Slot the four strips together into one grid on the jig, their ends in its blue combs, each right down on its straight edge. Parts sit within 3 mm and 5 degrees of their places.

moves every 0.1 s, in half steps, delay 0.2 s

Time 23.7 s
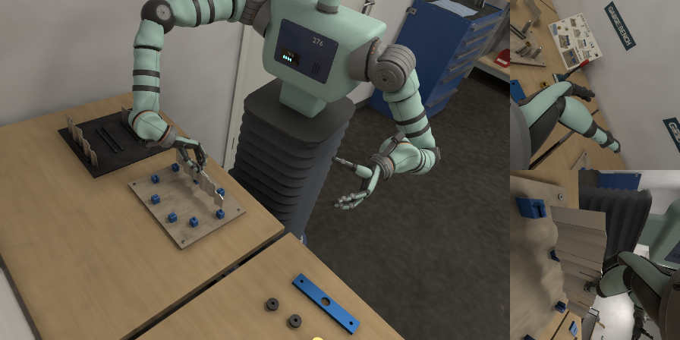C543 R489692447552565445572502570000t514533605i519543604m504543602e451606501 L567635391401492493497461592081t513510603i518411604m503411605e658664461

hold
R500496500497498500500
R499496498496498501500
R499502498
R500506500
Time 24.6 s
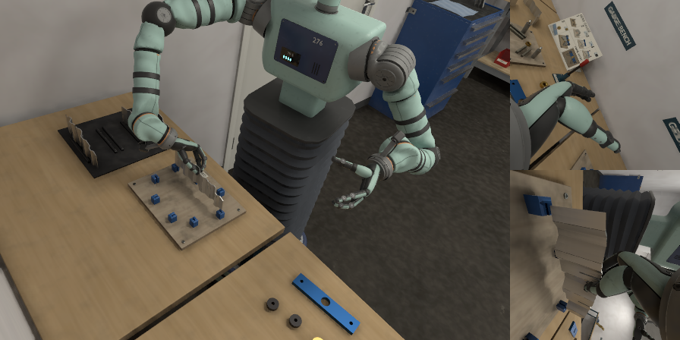C543 R489694447552564444571504571000t514533605i519543604m504543602e451608501 L567635391401492493497461592081t513510603i518411604m503411605e658664461

R498504504496500498500
R499504506498500497500
R498502507499500498500
R496500508
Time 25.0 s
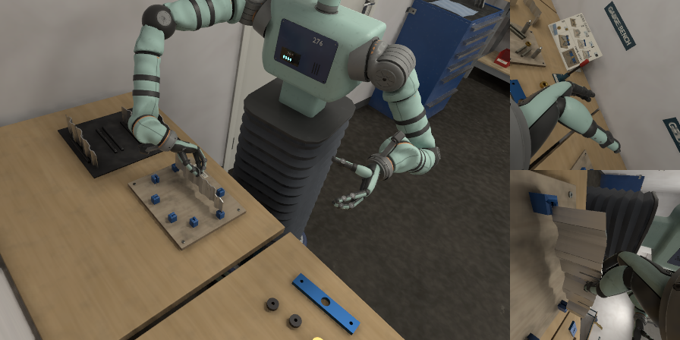C543 R489695446553562443571504570000t514533605i519543604m504543602e451610501 L567635391401492493497461592081t513510603i518411604m503411605e658664461

R498502504501500502500
R501504502
R501506502502500503500
R501506502
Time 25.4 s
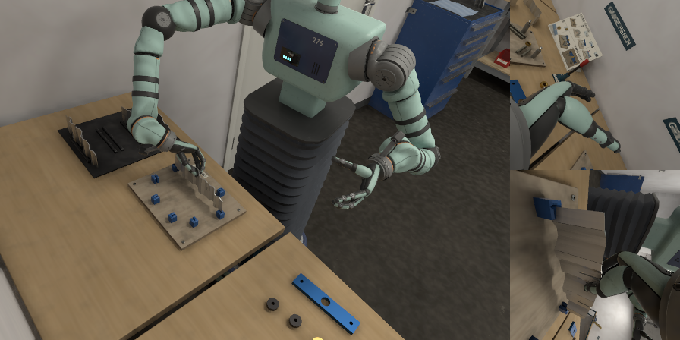C543 R488696447554562443571504571000t514533605i519543604m504543602e451611502 L567635391401492493497461592081t513510603i518411604m503411605e658664461

R503506500501500502500
R503508500501500502500
R501508502501500502500
R501508502
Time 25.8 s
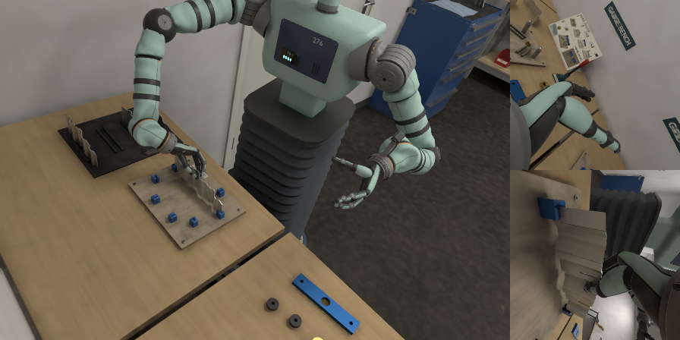C543 R489698447553564444571504571000t514533605i519543604m504543602e452612501 L567635391401492493497461592081t513510603i518411604m503411605e658664461

R501508502
R501506502
hold
hold
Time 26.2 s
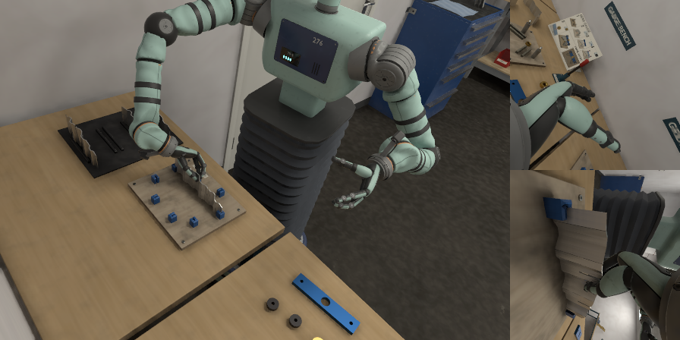C543 R489701447552564444571504571000t514533605i519543604m504543602e453614500 L567635391401492493497461592081t513510603i518411604m503411605e658664461

hold
hold
Re492516516
Re483536535
Re484548542
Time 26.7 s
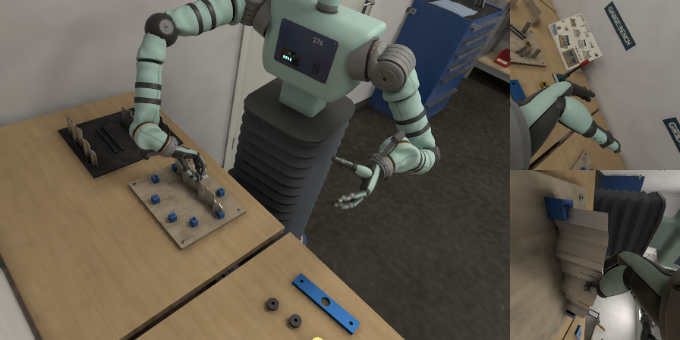C543 R489701447552564444571504571000t513533605i519543604m504543602e453615500 L567635391401492493497461592081t513510603i518411604m503411605e658664461

Re488552544
Re494556542
Re500558540
Re506560538
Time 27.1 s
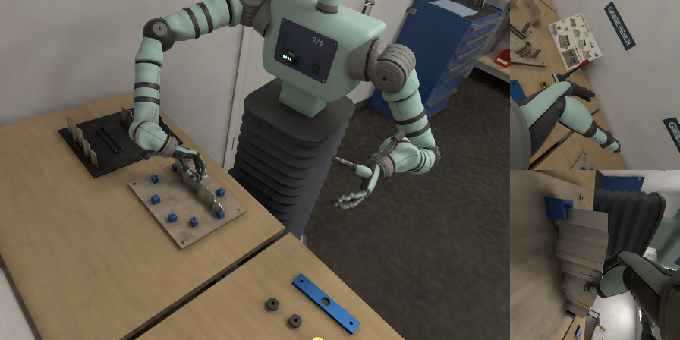C543 R489701447552564444570504571000t513533605i519543604m504543602e450623508 L567635392401492494497461592081t513510603i518411604m503411605e658664461

Re510562535
Re517562530
Re523562525
Re529562523
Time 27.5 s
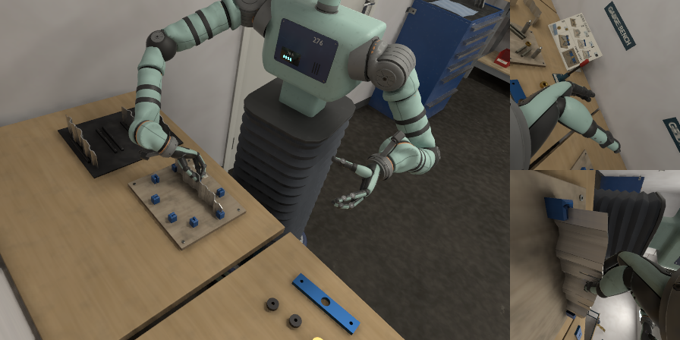C543 R489701447553564444570504571000t513533605i519543604m504543602e450636516 L567635391401492493497461592081t513510603i518411604m503411605e658664461

Rt499502499i499494497m500499500e532556516
R501498502t500501500i500498499m500499500
R501492502t500499500i500501500m500501500
R500478500i500502501m500502500
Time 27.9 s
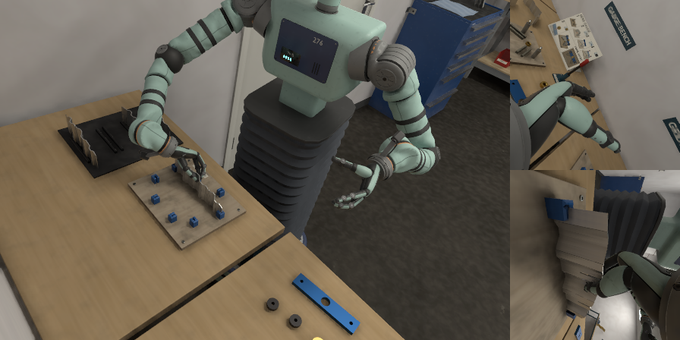C543 R489701447553564444570504571000t513533605i519543604m504543603e456648521 L567635391401492493497461592081t513510603i518411604m503411605e658664461

R500460503t500500499i500502500m500502500
R498442507500504500500t500498500i500503500m500503500e484492519
R497436510503510500500t500493500i500507500m500507501
R496450518505518504500t500488500i500513501m500514502
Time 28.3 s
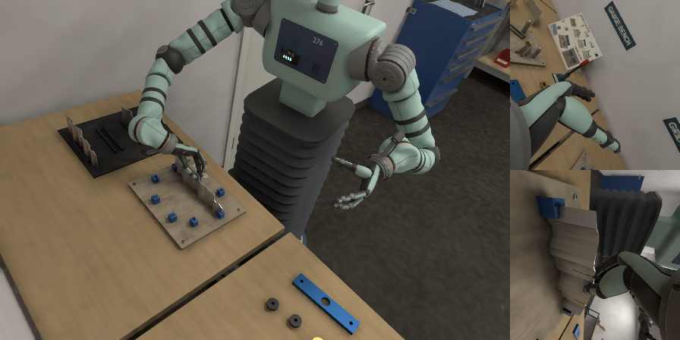C543 R489697447552565444571504571001t513531605i520545605m504544603e455647523 L567635391401492493497461592081t513510603i518411604m503411605e658664461

R491470524509526506500t500487500i499514501m500515502
R489486528510532507500
R489494528512534506500i498505500
R489496528511534505500i499502500
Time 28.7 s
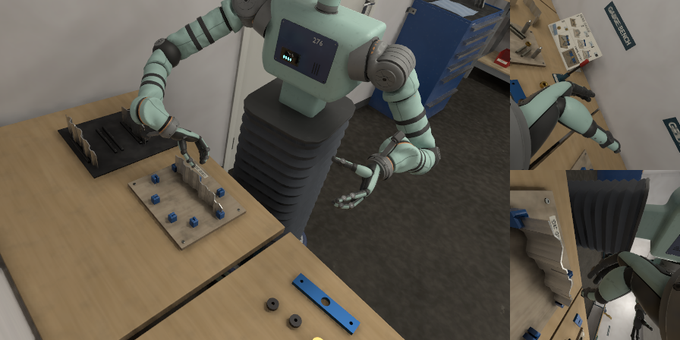C543 R487687450542569441579504561023t513521605i520557605m504557605e451647531 L567635392401492494497461592081t513510603i518411604m503411605e658664461

R489498528511534505500
R489498528514534505500
R489496528515534504500
R489496528514534502500
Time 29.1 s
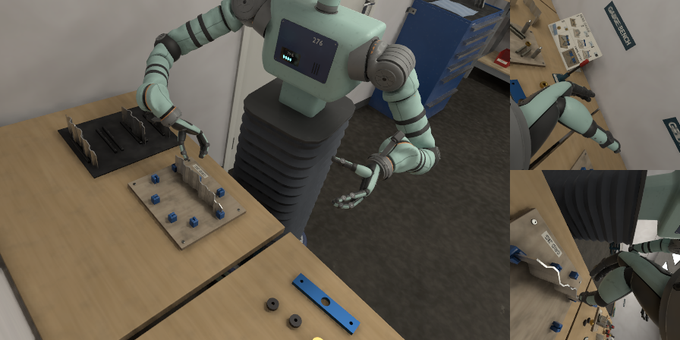C543 R484687456522576438592503538033t513516605i518562605m504562605e451648543 L567635391401492494497461592081t513510603i518411604m503411605e658664461

R489496528514534502500
R489496528513534501500e508506538
R487496527513534501500
R487496527514536499500
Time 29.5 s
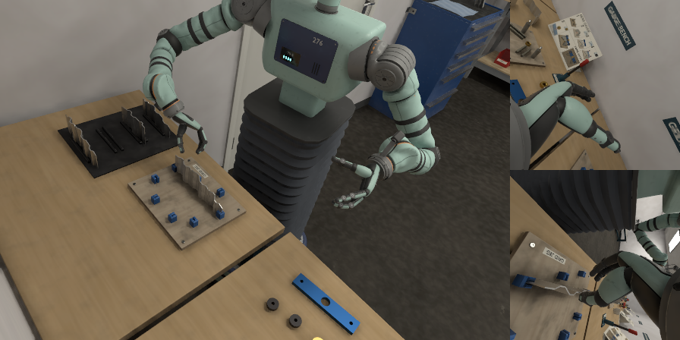C543 R480687462504583444599503513033t513516605i518562605m504562605e451648553 L567635392401492494497461592081t513510603i518411604m503411605e658664461

R487496527514536499500
R487498527513534498500
R486498525512534496500
R485498526514534495500
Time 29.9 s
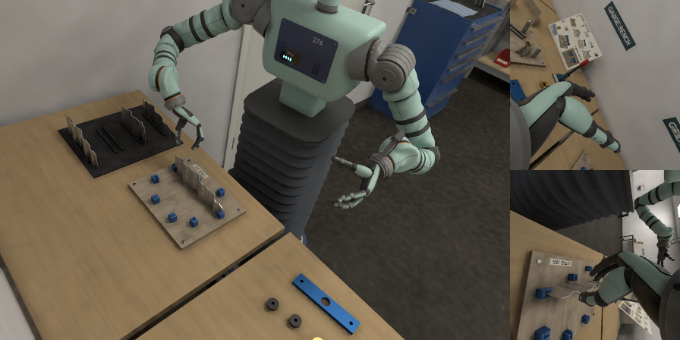C543 R477687468490588454599503486033t513516605i518562605m504562605e452648561 L567635392401492494497461592081t513510603i518411604m503411605e658664461

R487496527514534495500
R487496527514534495500
R485498526512534493500
R485496526511534492500
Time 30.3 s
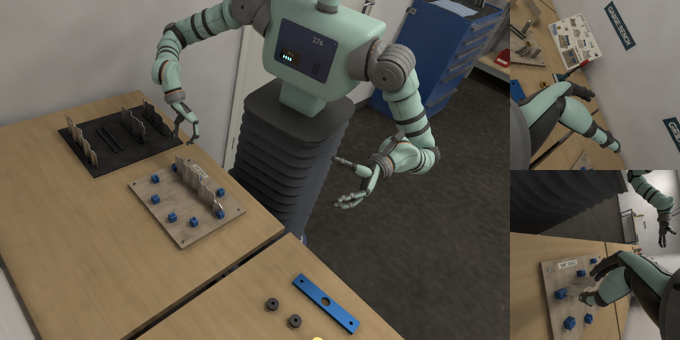C543 R473687474483593466592503461033t513516605i518562605m504562605e454648567 L567635392401492494497461592081t513510603i518411604m503411605e658664461

R486496525511536492500
R486498525511536492500
R485498526510534490500
R483498525510534490500
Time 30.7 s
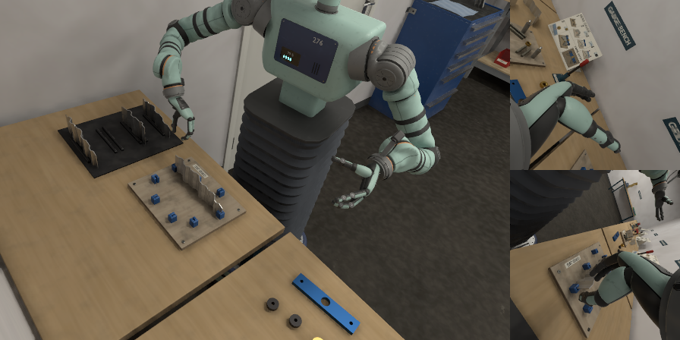C543 R470687480481596480578502438033t513516605i518562605m504562605e456648573 L567635392401492494497461592081t513510603i518411604m503411605e658664461

R483498525510534490500
R485496526507534490500
R483496527506534488500
R483498527506534488500
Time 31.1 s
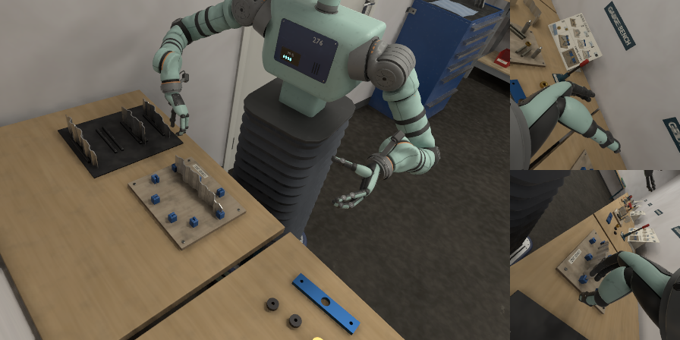C543 R466687486485599492559502420033t513516605i518562605m504562605e458648578 L567635392401492494497461592081t513510603i518411604m503411605e658664461

R485498526506536488500
R485498526505536486500
R483498527505534486500
R483498527503534488500
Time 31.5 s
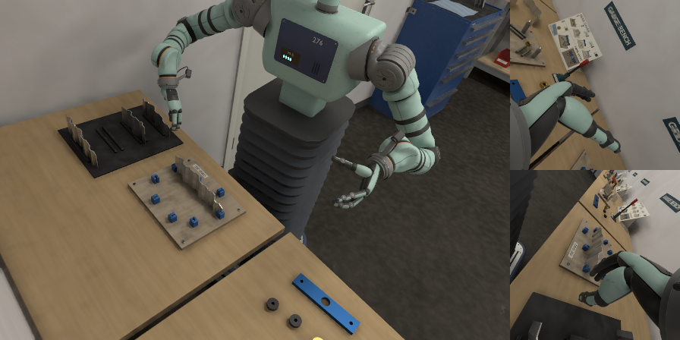C543 R463687492494600500536502407033t513516605i518562605m504562605e462648584 L567635392401492494497461592081t513510603i518411604m503411605e658664461

R483498527502534489500e534518522
R483498527501534487500e537520520
R483498527501534487500
R483498527501536487500
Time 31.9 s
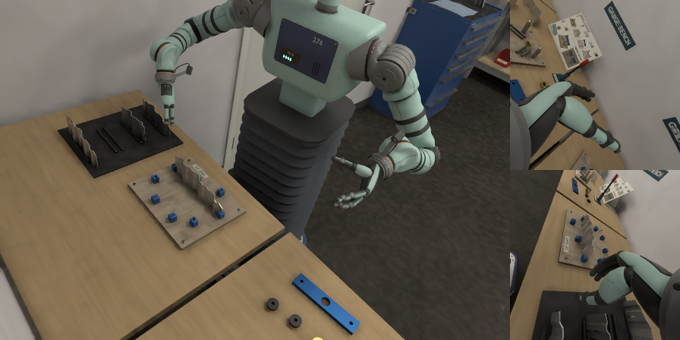C543 R459687498505600502510502401033t513516605i518562605m504562605e469651590 L567635392401492494497461592081t513510603i518411604m503411605e658664461

R483498527499536486500
R483498527498534487500
R484500529496534488500
R484500529496534488500
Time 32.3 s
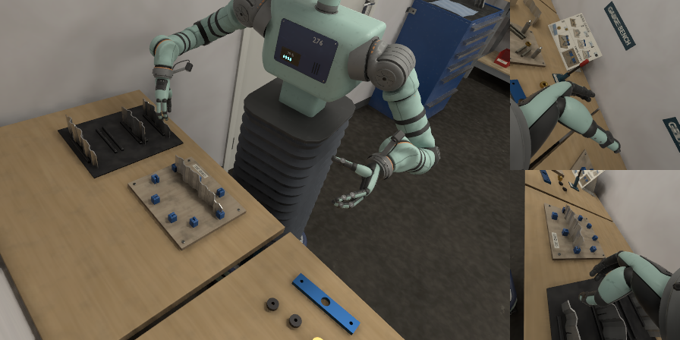C543 R456687504516599499483502401033t513516605i518562605m504562605e476653595 L567635392401492494497461592081t513510603i518411604m503411605e658664461

R484498529496534488500
R484498529493536488500
R484498529492536489500
R484498529493534490500
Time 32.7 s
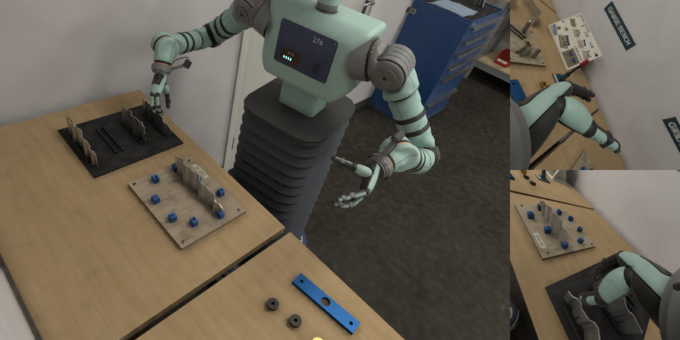C543 R452687510524597490458501409033t513516605i518562605m504562605e485656599 L567635392401492494497461592081t513510603i518411604m503411605e658664461

R484500529493534490500e550522498
R483500527490534490500e556532489
R484498529490534490500e559536479
R484498529491536492500e560536473
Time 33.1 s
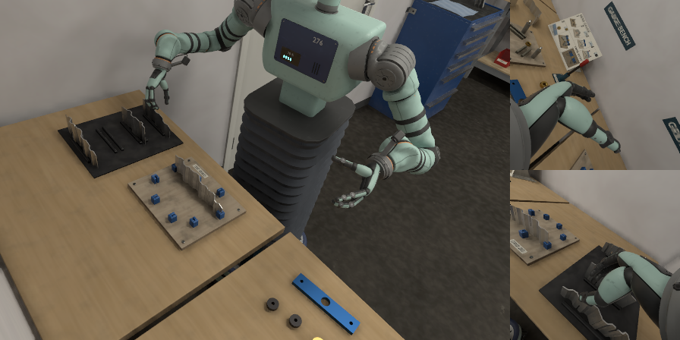C543 R449687516528593477436501423033t513516605i518562605m504562605e496660600 L567635392401492494497461592081t513510603i518411604m503411605e658664461

R486498528490536493500e560534466
R486500528490534493500e557532463
R486500528488534494500
R486500528489534495500e548520467
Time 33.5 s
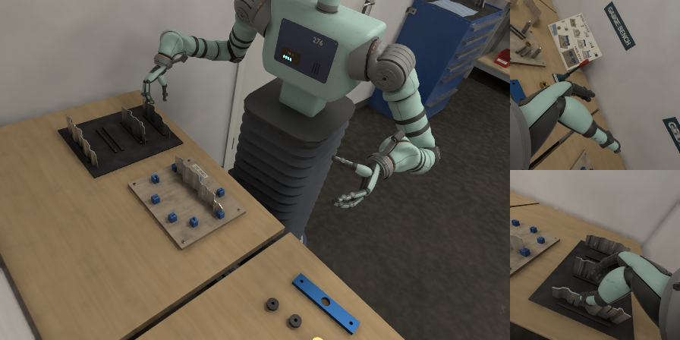C543 R445687522527589462417500444033t513516605i518562605m504562605e509668594 L567635392401492494497461592081t513510603i518411604m503411605e658664461

R486504525490532497500e545522460
R490516520490524497500e539520462
R494528512493516498500e531512472
R496528505499510498500
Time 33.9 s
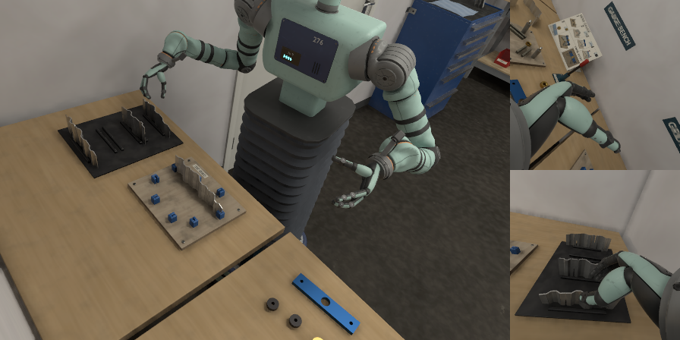C543 R442687528519584448406500466033t513516605i518562605m504562605e519673586 L567635392401492493497461592081t513510603i518411604m503411605e658664461

R498522501
R500512500
hold
hold
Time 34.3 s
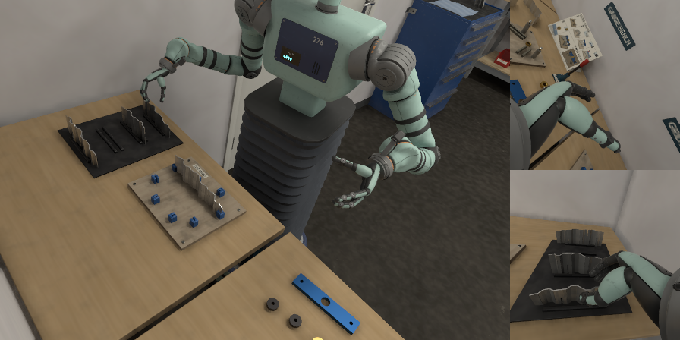C543 R441693530516582445403501474033t513516605i518562605m504562605e524674582 L567635392401492493497461592081t513510603i518411604m503411605e658664461

hold
hold
R497498500
R496498498
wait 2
Rt500503499
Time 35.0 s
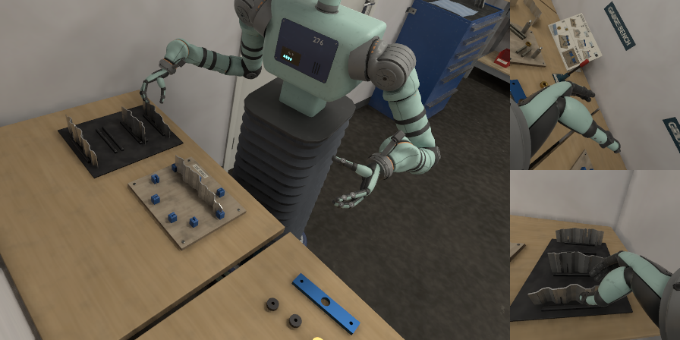C543 R441694530516582445403501474033t513516605i518562605m504562605e524675582 L567635392401492493497461592081t513510603i518411604m503411605e658664461

R501508494t500508499i500494500m500494500
R503520490498498501500t500512500i500489500m500489500
R502532486t500502500i500499500m499500500
R503540483t500508498i500496499m500498499
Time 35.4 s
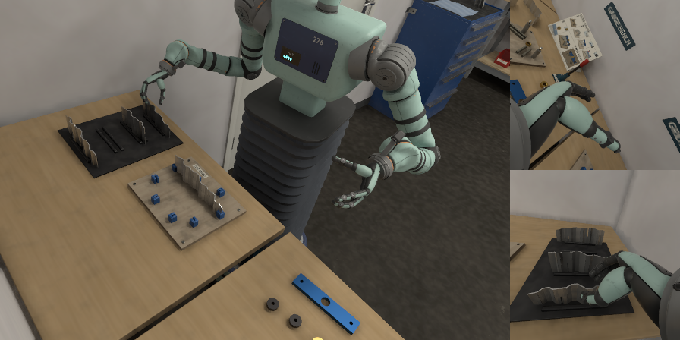C543 R441695529516582445404501474026t513521604i518559605m504559605e524675581 L567635392401492493497461592081t513510603i518411604m503411605e658664461

R502534486t500502500i500496500m500496500
R501524492i500496500m500496500
R502512496501500502500t500501501i500496501m500496501
Rt500503499i500497499m500499499
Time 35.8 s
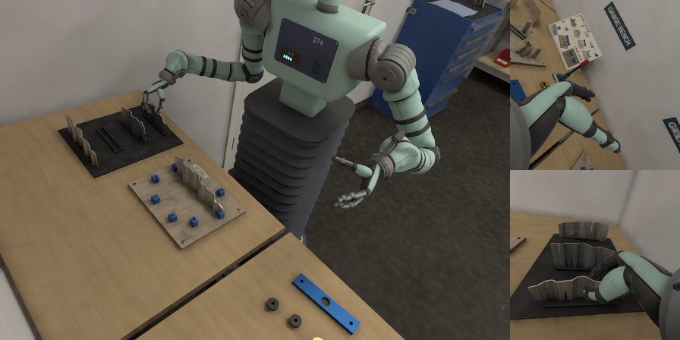C543 R441703526516582444404500473014t513527604i518553605m504554605e526676577 L567635392401492493497461592081t513510603i518411604m503411605e658664461

R500498500t501511497i499492498m500496499
Rt499501500i500499500m500498500
Rt499501501i500495499m500495500
Rt500505500i500494498m500494498
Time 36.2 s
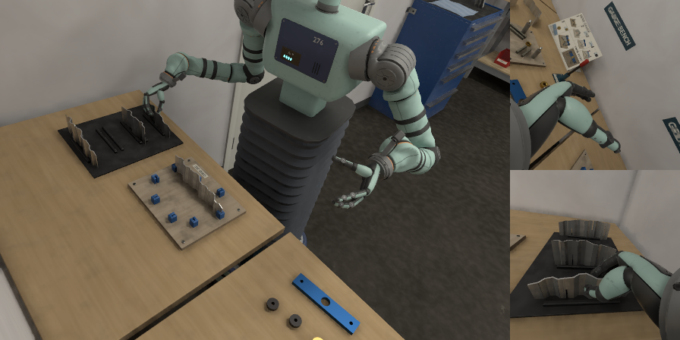C543 R442704525515582445404499473004t514533603i517547604m504550604e527676576 L567635392401492493497461592081t513510603i518411604m503411605e658664461

Rt501506499m500493497
Rt501507499i500495499
Rt501509498i499494498
Rt501512497i499493498m500496499
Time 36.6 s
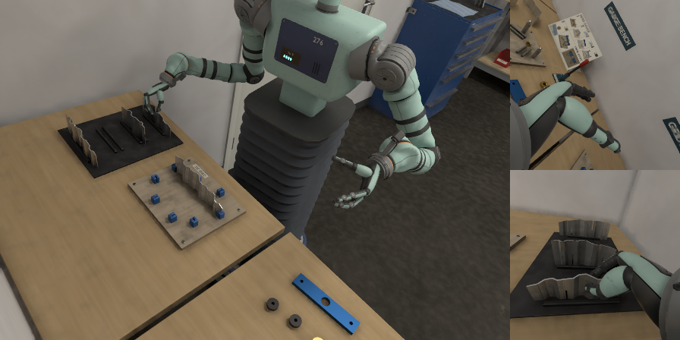C543 R442704525515582445404499473000t513533604i518544604m504544603e527676576 L567635392401492493497461592081t513510603i518411604m503411605e658664461

Rt502514495i499491496m500495499
Rt501514494m501494498
Rt501513494m501493497
hold
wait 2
